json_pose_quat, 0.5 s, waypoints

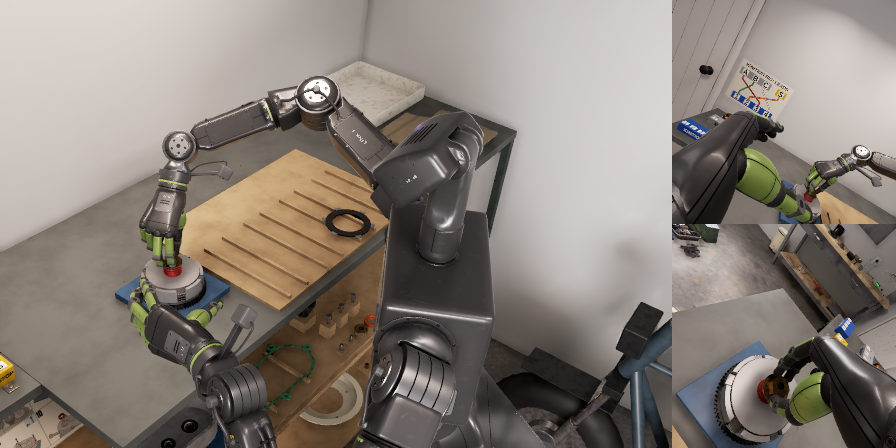R 525 -223 108, -1 0 -100, 12 99 0, 23, tips 15 28 124, 25 65 126, 6 67 125, -10 40 66, -21 39 59. L 408 108 304, 16 -96 -24, -97 -10 -24, 96, tips 15 12 123, 21 -106 124, 4 -106 125, -13 -107 122, -28 -104 102. Base. Camera 135 987 1107, 4 -81 -58, -99 -11 9
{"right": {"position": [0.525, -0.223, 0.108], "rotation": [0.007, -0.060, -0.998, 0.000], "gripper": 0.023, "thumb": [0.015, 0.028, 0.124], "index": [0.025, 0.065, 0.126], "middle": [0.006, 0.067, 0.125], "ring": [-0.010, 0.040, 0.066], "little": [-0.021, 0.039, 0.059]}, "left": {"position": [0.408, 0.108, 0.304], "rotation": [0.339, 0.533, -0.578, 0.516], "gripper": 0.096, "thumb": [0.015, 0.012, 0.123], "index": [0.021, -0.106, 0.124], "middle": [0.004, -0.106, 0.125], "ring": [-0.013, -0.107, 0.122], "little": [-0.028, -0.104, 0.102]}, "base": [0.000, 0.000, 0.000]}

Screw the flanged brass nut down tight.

{"right": {"rotation": [0.003, -0.444, -0.896, 0.000], "gripper": 0.006, "thumb": [0.018, 0.050, 0.117], "index": [0.022, 0.050, 0.121], "middle": [0.006, 0.056, 0.122], "ring": [-0.010, 0.040, 0.061], "little": [-0.020, 0.040, 0.054]}, "left": {"position": [0.407, 0.109, 0.304]}}
